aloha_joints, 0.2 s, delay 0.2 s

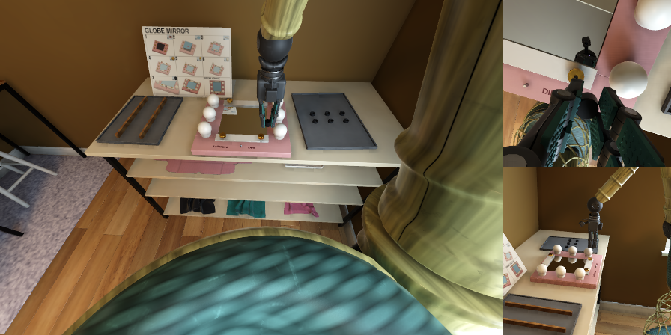R joints 163 -5 -6 124 11 -40 7, 587 -246 133, 0 -1 -100, -34 -94 0, 20. Torso joints 460. Base. Head -19 52. Camera 121 -25 521, 58 -20 -79, -33 -95 0
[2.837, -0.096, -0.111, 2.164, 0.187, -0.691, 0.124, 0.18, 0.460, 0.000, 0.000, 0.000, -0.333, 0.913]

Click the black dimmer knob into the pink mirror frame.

[2.779, -0.173, 0.016, 2.135, 0.266, -0.650, 0.210, 0.00, 0.460, 0.000, 0.000, 0.000, -0.332, 0.913]
